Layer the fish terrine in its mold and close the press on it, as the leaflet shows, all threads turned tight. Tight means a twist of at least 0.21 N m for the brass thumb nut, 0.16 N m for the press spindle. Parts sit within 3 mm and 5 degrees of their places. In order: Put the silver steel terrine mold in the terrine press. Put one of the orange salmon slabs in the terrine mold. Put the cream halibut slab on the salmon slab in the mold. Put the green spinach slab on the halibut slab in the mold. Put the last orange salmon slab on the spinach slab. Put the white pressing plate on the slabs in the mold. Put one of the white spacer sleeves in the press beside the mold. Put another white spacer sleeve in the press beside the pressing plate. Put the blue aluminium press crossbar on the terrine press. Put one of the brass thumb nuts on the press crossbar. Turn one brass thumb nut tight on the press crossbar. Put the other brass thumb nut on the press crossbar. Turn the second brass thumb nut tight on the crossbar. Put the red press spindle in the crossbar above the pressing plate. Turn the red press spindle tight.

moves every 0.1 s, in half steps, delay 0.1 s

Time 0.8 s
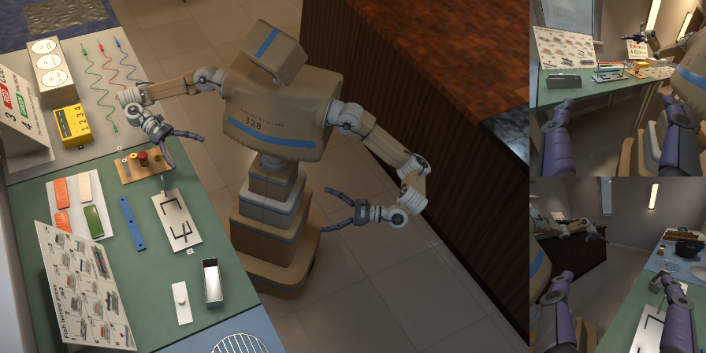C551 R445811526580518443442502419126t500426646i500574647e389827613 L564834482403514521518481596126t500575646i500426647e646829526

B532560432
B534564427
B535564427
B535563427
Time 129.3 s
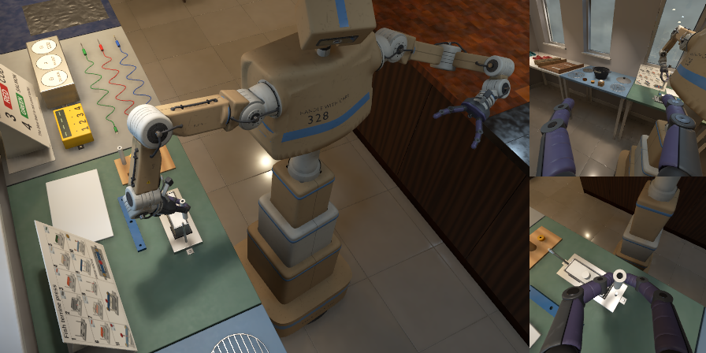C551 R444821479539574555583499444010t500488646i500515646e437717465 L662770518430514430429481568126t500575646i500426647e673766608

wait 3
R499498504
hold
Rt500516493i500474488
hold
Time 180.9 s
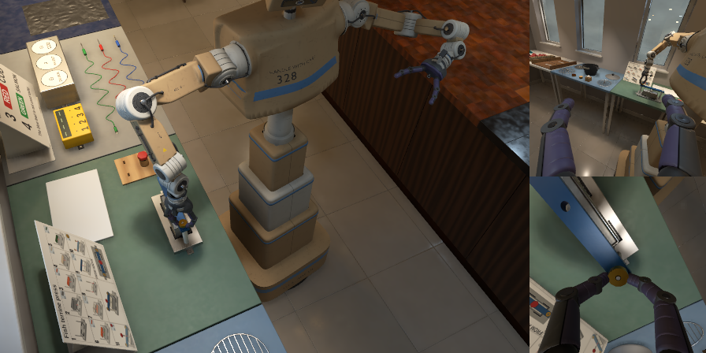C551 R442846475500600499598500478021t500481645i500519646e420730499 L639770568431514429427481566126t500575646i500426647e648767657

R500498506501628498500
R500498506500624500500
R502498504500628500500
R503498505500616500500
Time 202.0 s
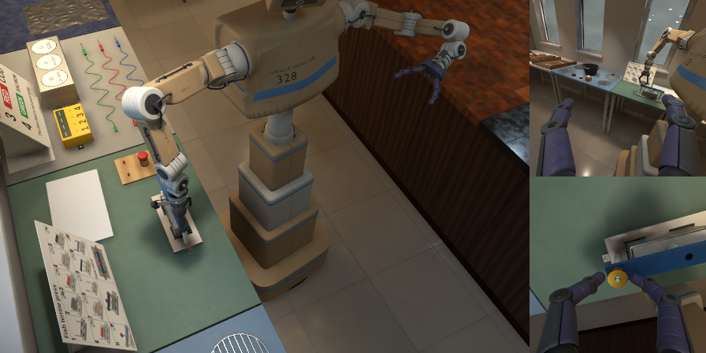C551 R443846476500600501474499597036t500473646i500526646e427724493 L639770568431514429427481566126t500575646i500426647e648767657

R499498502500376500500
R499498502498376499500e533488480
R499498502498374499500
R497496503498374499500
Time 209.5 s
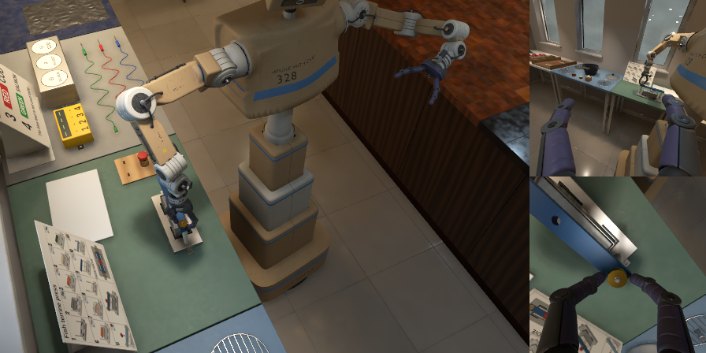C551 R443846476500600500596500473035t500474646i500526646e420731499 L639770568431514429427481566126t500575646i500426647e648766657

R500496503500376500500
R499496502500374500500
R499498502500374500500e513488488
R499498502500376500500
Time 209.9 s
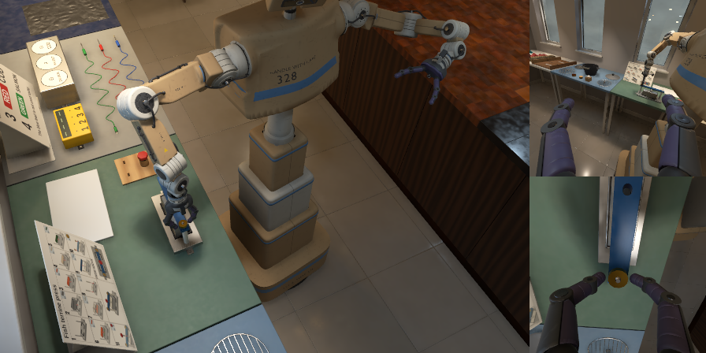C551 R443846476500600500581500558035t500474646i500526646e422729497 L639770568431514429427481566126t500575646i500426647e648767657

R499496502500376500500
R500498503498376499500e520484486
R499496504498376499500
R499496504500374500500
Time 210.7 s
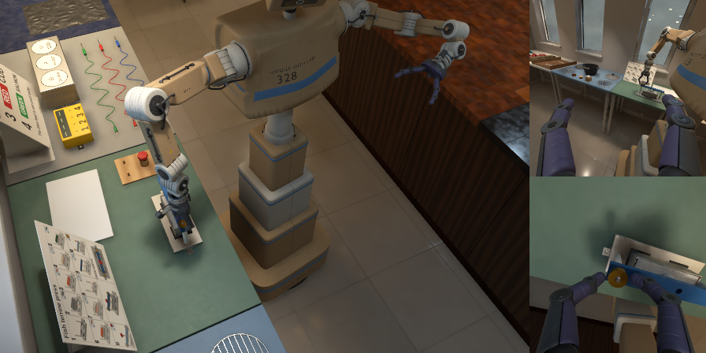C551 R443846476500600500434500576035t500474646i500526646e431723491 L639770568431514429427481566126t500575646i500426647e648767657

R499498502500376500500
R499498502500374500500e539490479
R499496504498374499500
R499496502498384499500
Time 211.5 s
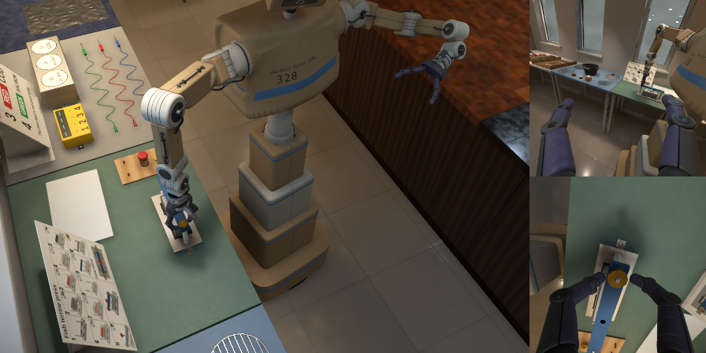C551 R443846476500600500423500436035t500474646i500526646e442720485 L639770568431514429427481566126t500575646i500426647e648767657

Rt500504500i500496500
hold
Rt500504500
Rt500504500i500496500
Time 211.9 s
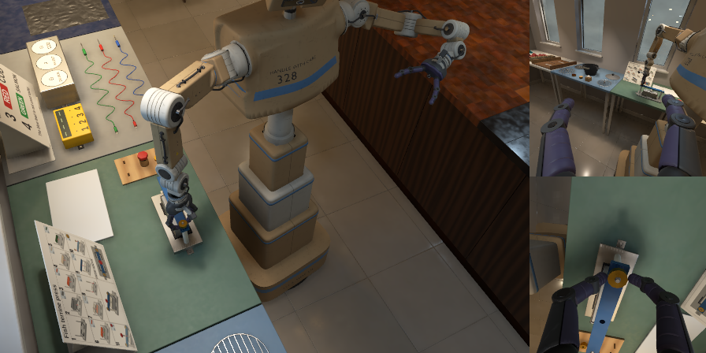C551 R443846476500600500423500436029t500477646i500523646e442720485 L639770568431514429427481566126t500575646i500426647e648767657

Rt500499500
Rt500504499i500494499
Rt500515495i500479492
Rt500526489i500466483
Rt500528486i500462478
Rt500528486i500461478
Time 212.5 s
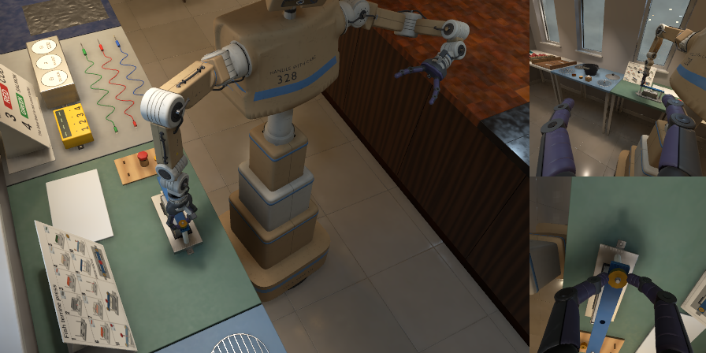C551 R443846476500600500423500436023t500480645i500520646e442720485 L639770568431514429427481566126t500575646i500426647e648767657

Rt500524489i500466483
hold
R499496502500508500500t500525489i500465482
R499496502500548500500i500464481
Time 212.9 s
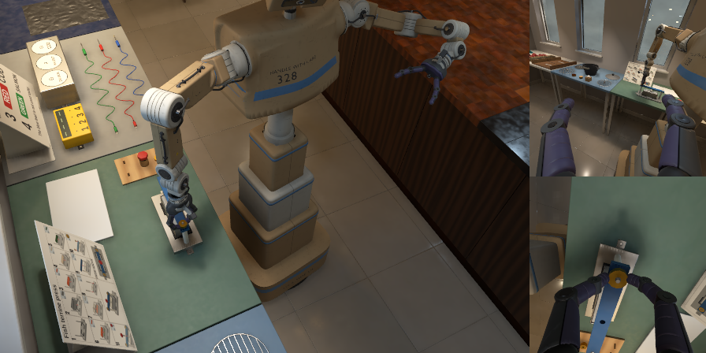C551 R443846476500600500423500436022t500480645i500519646e442720485 L639770568431514429427481566126t500575646i500426647e648767657

R499496502500592500500
R497496503500618500500t500526488i500463480e471506515
R497498503500622500500t500527486i500461478
R499496502500622500500
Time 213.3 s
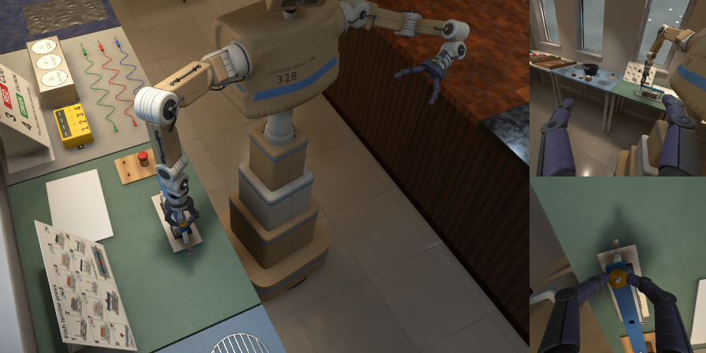C551 R443846476500600500400500495022t500480645i500519646e437721487 L639770568431514429427481566126t500575646i500426647e648767657

R499496502500622500500i500462479
R499496502500622500500e474510515
R499496502500622500500
R499496502500622500500
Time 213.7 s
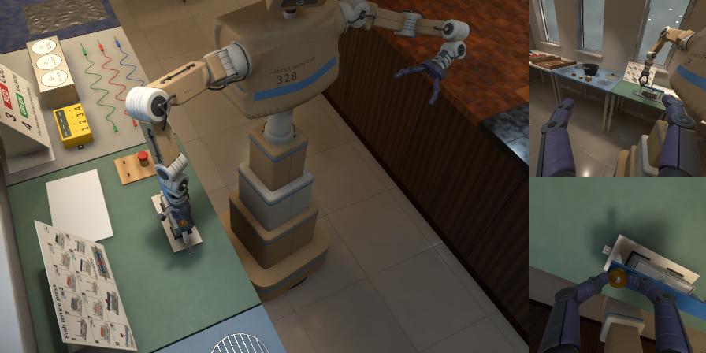C551 R443846476500600500432500573022t500481645i500519646e431723491 L639769568431514429427481566126t500575646i500426647e648767657

R499496502500622500500
R497496503500622500500e480516514
R500496503500624500500
R500496503500622500500
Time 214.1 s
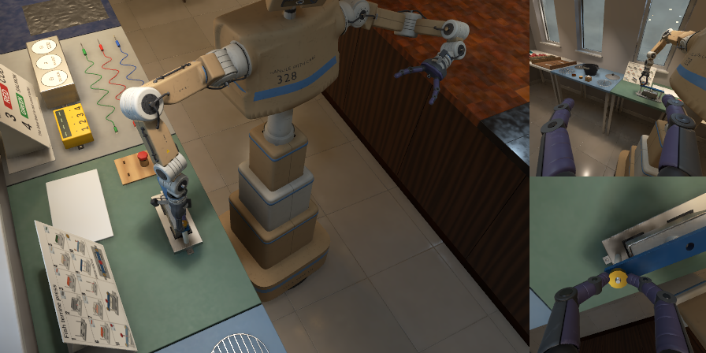C551 R443846476501600500500500600022t500481645i500519646e425726495 L639770568431514429427481566126t500575646i500426647e648767657

R500496503500622500500
R500496503500622500500e491512508
R500496503500622500500
R500496503500622500500
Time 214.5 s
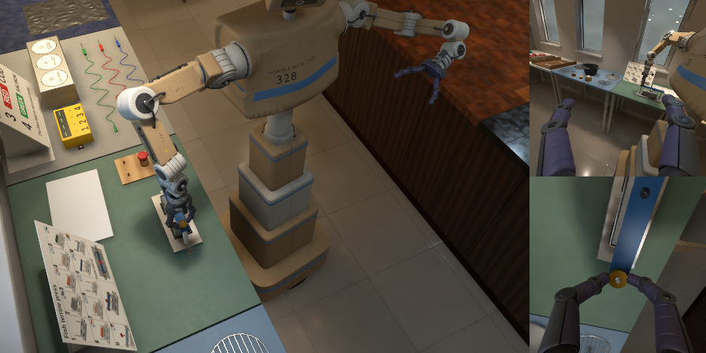C551 R443846476500600500577500564022t500481645i500519646e422729497 L639770568431514429427481566126t500575646i500426647e648767657

R499496502500620500500
R499496502500622500500
R499496502500622500500
R500496500500624500500
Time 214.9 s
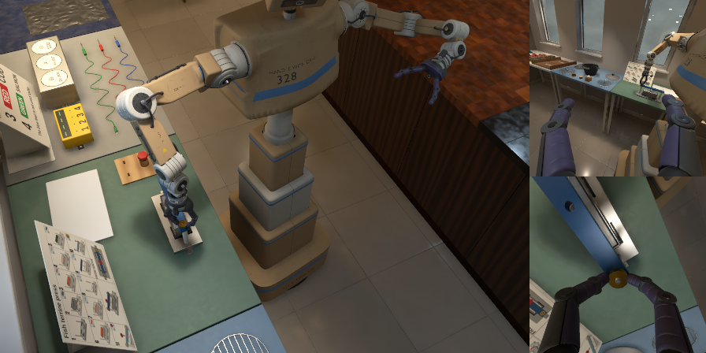C551 R443846477500600500597500474022t500481645i500520646e420731499 L639770568431514429427481566126t500575646i500426647e648767657

R497496495500618500500
R498498499500576500500
R499498502500532500500
hold
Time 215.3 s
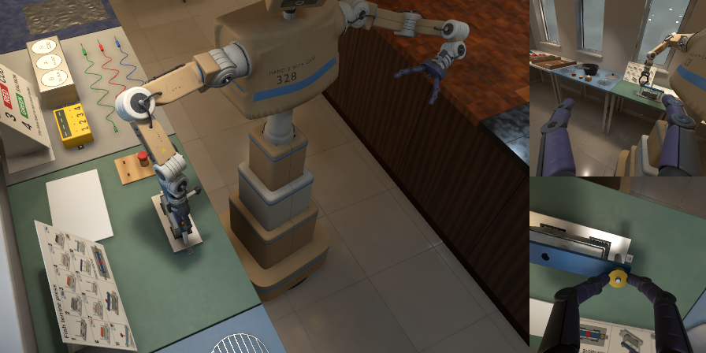C551 R443846476500600500562500422021t500481645i500519646e419732500 L639770568431514429427481566126t500575646i500426647e648767657

hold
R500496503500532500500
R500496503500556500500
R499498502500546500500
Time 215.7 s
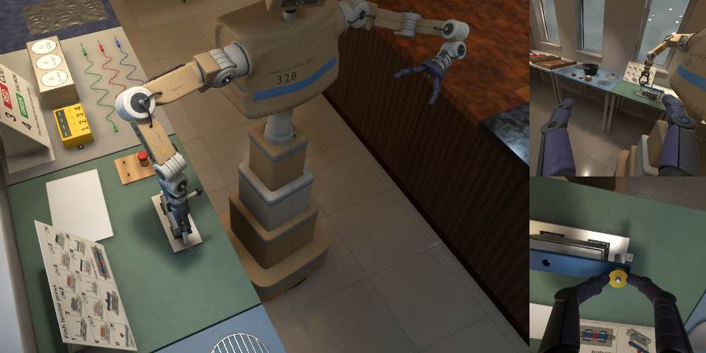C551 R443846476500600500555500417021t500481645i500519646e419732500 L639770568431514429427481566126t500575646i500426647e648767657

hold
hold
hold
R499498502500534500500
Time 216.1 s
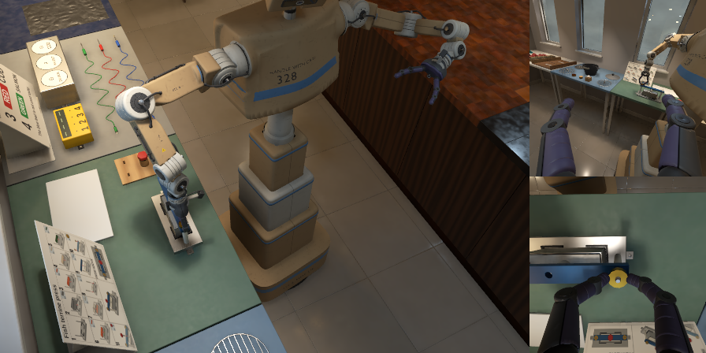C551 R443846476500600500539500408022t500481645i500519646e419732500 L639770568431514429427481566126t500575646i500426647e648767657

R499498502500558500500
R499498502500548500500
hold
hold
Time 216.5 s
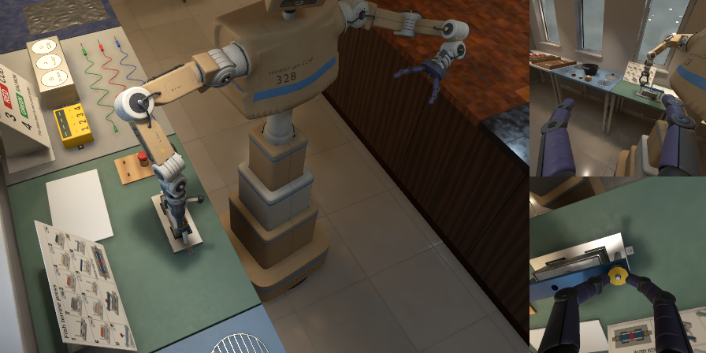C551 R441846476500600500513500401020t500481644i500518646e418732500 L638769568431514429427481566126t500575646i500426647e648767657

Rt500526488i500463478
Rt500520492i500470485
Rt500507498i500489497
Rt500499500i500501500
Rt500498500i500503500
Rt500496500i500505500
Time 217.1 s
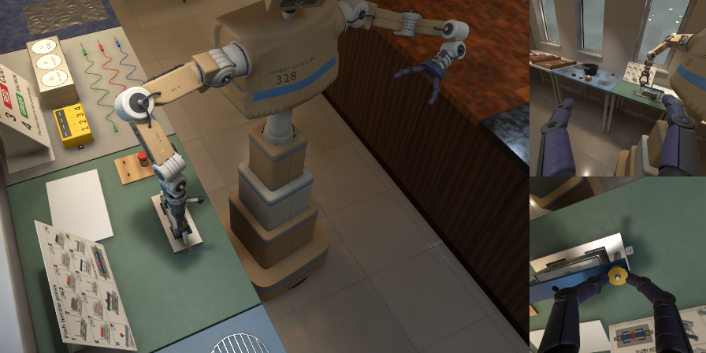C551 R442846476500600500512500401023t500479645i500519646e418733500 L639769568431514429427481566126t500575646i500426647e649767657

Rt500493500i500509500
R500496503t500491500i500509500
Rt500495500i500505500
Rt500499501
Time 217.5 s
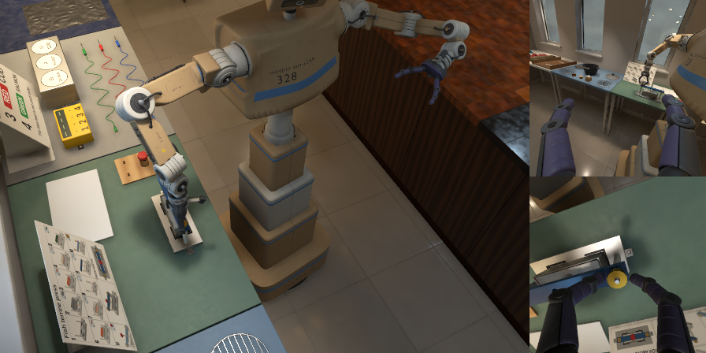C551 R443846476500600500512500401036t500473645i500526646e419733500 L639770568431514429427481566126t500575646i500426647e648767657

hold
hold
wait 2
R497480503
R499460504e514448493
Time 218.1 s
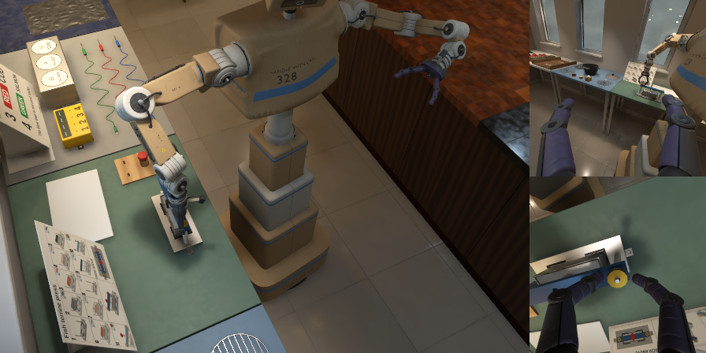C551 R443846476500600500512500401042t500470646i500529646e418733500 L639770568431514429427481566126t500575646i500426647e648767657

R500436516500494500500e517422499
R497430534500488500500e520408507
R493454573500480500500
R488490609500474500500
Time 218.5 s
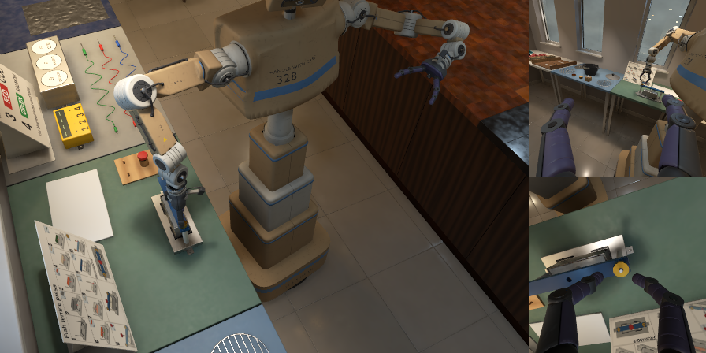C551 R442836479500600500516500401042t500470646i500529646e422718501 L639770568431514429427481566126t500575646i500426647e648767657

R485516622501472498500
R482522622501474498500
R481528623501474498500
R480530622500474500500
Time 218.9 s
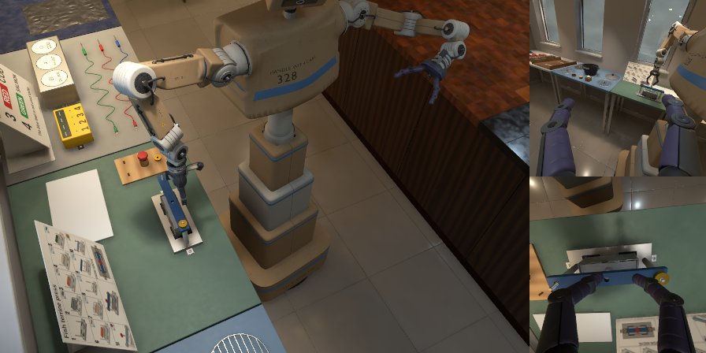C551 R440837502500600500534500406042t500470646i500529646e421714503 L639770568431514429428481566126t500575646i500426647e648767657

R478532624500476500500
R477534622500476500500
R474536623500476500500
R468536620500476500500
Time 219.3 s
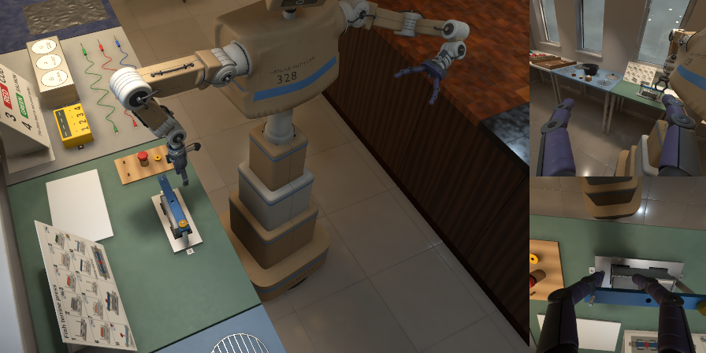C551 R437843524500600500548500412042t500470646i500529646e416724505 L639770568431514429427481566126t500575646i500426647e648767657

R465536615498476499500
R463538613497476500500
R459540610497478500500
R453542607499478502500
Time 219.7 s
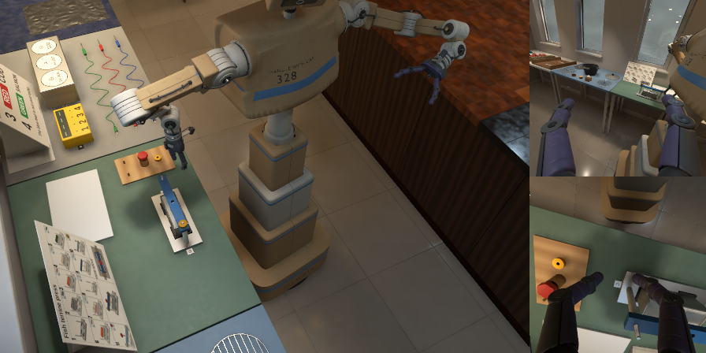C551 R429852551500600500564500423042t500470646i500529646e411748511 L639770568431514429427481566126t500575646i500426647e648767657

R441546602500476500500
R432544592500478500500
R420542566499484502500
R419534536499490502500
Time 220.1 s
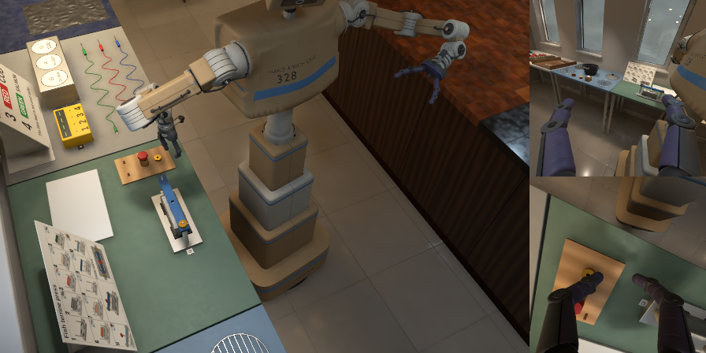C551 R418861572501600500575500434042t500470646i500529646e409765525 L639770568431514429427481566126t500575646i500426647e649767657

R431524509
R451512495502498501500
R477504490
R491500495
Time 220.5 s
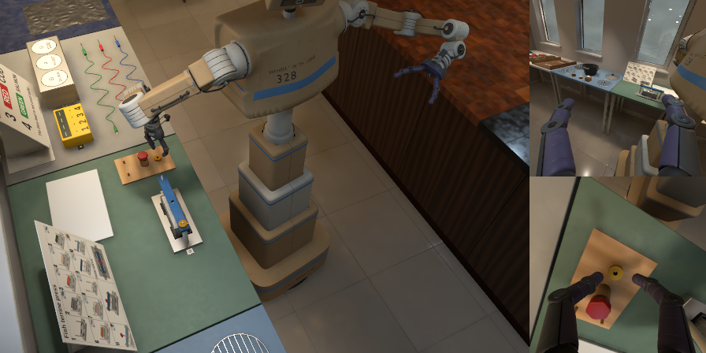C551 R405866576501600500578499438042t500470646i500529646e409768531 L639769568431514429427481566126t500575646i500426647e649767657

hold
hold
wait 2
R498500499
R500500497
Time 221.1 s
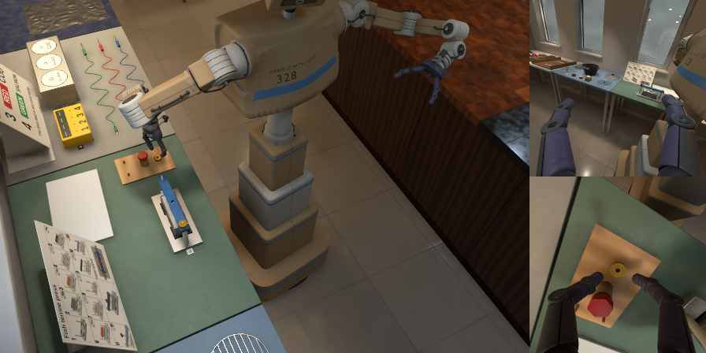C551 R403866575500600500579500438042t500470646i500529646e409768531 L639770568431514429427481566126t500575646i500426647e649767657

hold
hold
hold
R498510499500496500500
R498522499499494502500
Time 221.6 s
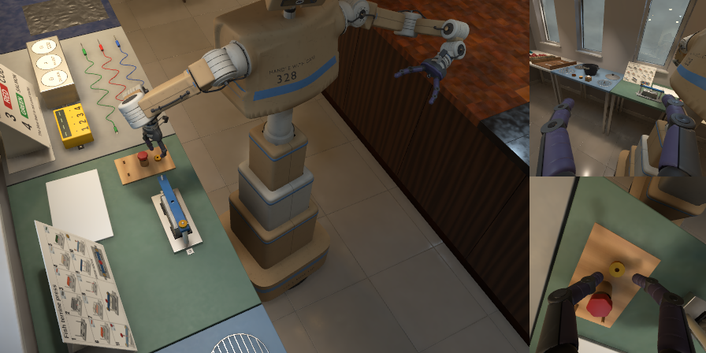C551 R403867575500600500579500438042t500470646i500529646e409768530 L639770568431514429427481566126t500575646i500426647e649767657

R500532500
R499532502500498500500
R498530499
R498524499500498500500
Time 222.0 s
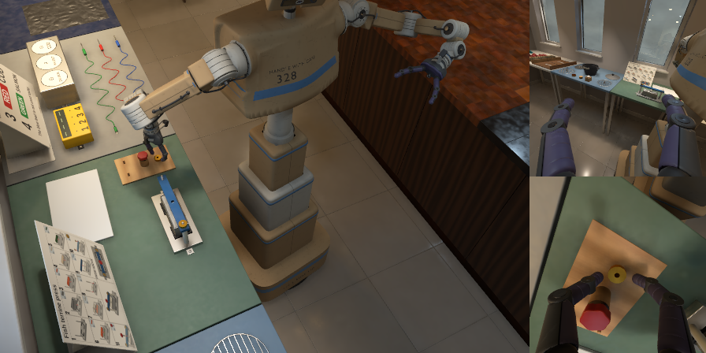C551 R403873575500600500580500441042t500470646i500529646e410771532 L639770568431514429427481566126t500575646i500426647e649767657

R500512500
hold
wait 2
Rt500505500i500496501
hold
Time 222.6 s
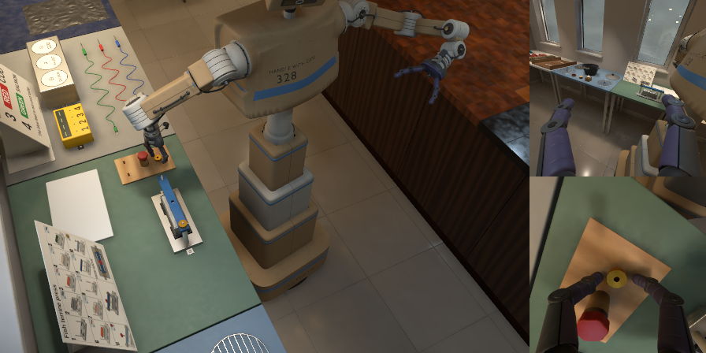C551 R403876575500600500581500441042t500470646i500529646e411772533 L639770568431514429427481566126t500575646i500426647e649767657

Rt500505500i500495500
Rt500505500i500494500
Rt500505500i500494500
Rt500506500i500495500
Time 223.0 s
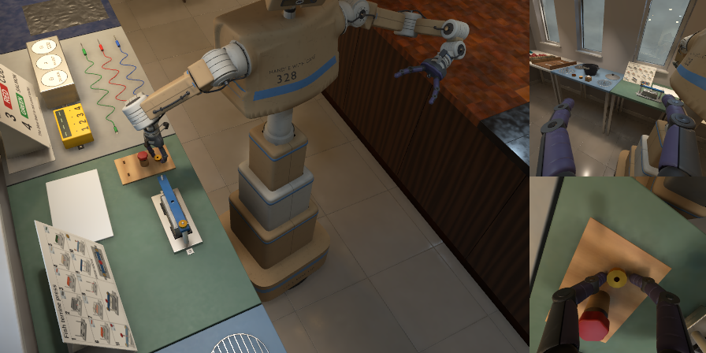C551 R403876575500600500581500441032t500476646i500525647e411772533 L639770568431514429427481566126t500575646i500426647e649767657

Rt500503500i500494500
Rt500504498i500494498
Rt500509496i500486495
Rt500514494i500479491
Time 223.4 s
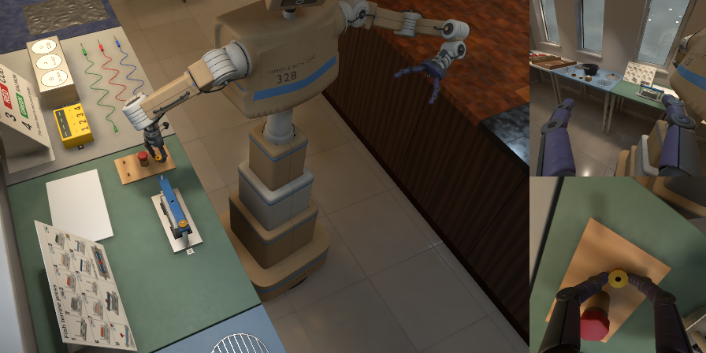C551 R403876575500600500581500441025t500480647i500521647e411772533 L639770568431514429427481566126t500575646i500426647e649767657

Rt500514494i500479491
Rt500515495
Rt500514495i500479492
hold
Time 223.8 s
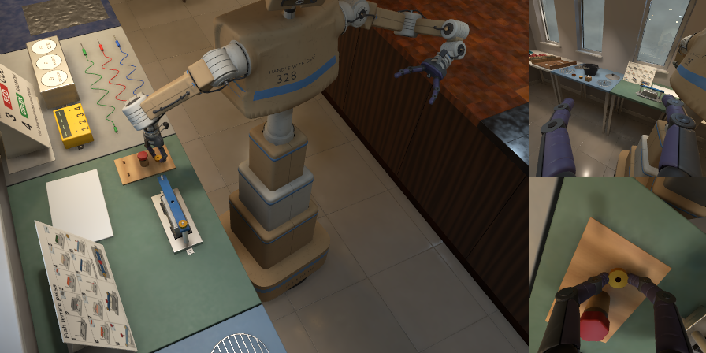C551 R403876575500600500581500441022t500481645i500520646e411772533 L639770568431514429427481566126t500575646i500426647e649767657

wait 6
R500496500
R500486500
R500474500
R499468502
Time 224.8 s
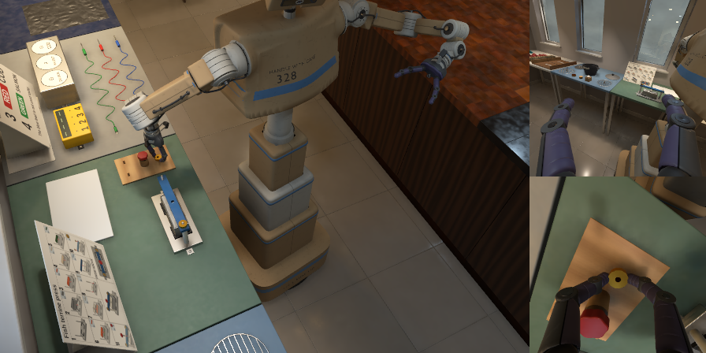C551 R403874575500600500581500441022t500481646i500520646e411772533 L639770568431514429427481566126t500575646i500426647e649767657

R500470500
hold
R498492499
hold
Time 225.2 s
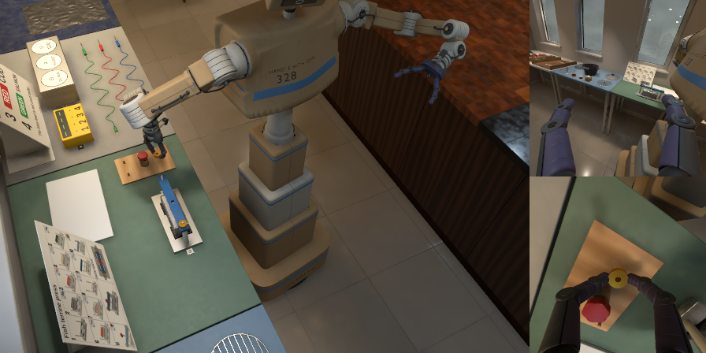C551 R403870575500600500581500441022t500481646i500520646e409769531 L639770568431514429427481566126t500575646i500426647e649767657

hold
hold
hold
R500498503
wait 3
R500482500500490500500
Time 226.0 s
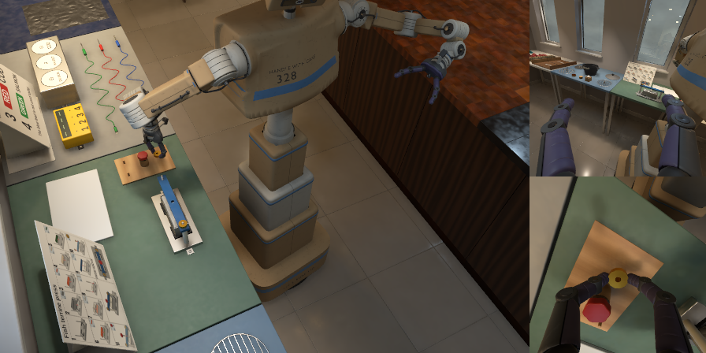C551 R403869575500600500581500441022t500481646i500520646e409769531 L639770568431514429427481566126t500575646i500426647e649767657

R501462496500476500500
R502446491500458500500
R505438485500442500500
R507440480498428499500
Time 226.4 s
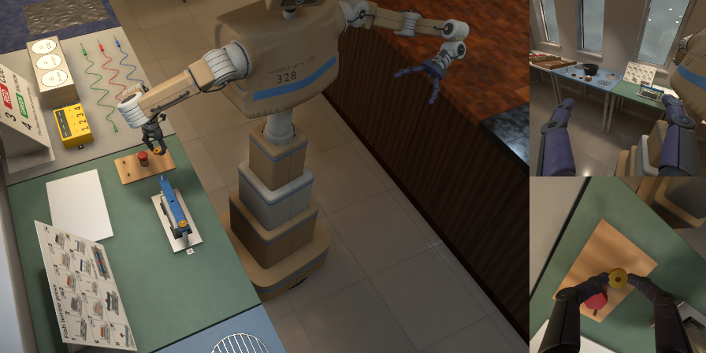C551 R404863574500600500589500455022t500481646i500520646e409765529 L639769568431514429427481566126t500575646i500426647e648767657

R508442472500420497500
R509450468501414498500
R510458467500414500500
R513466466498414499500
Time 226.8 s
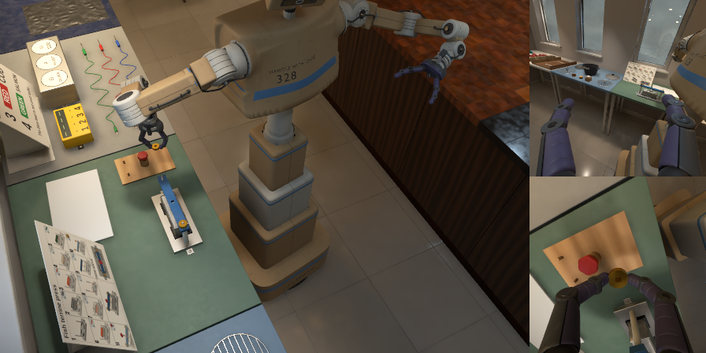C551 R405851569500600500600500507022t500481646i500520646e408757522 L639770568431514429427481566126t500575646i500426647e648767657

R513470466500416497500
R512472465501414498500
R510474464500414500500
R510478464498414499500
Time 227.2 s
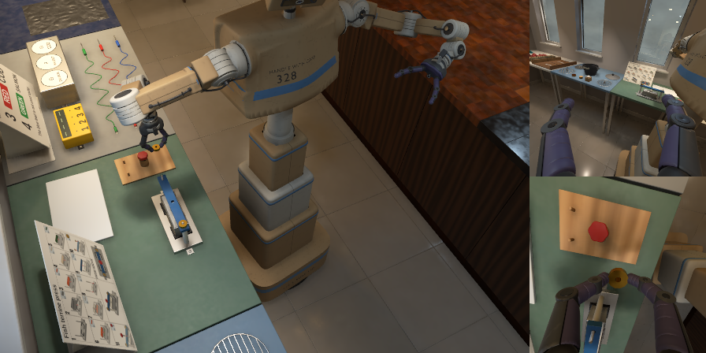C551 R408845562500600501577500563022t500481646i500520646e409749515 L639770568431514429427481566126t500575646i500426647e648767657

R513480464498412499500
R514482462500414500500
R513482464500414500500
R511484462501414498500
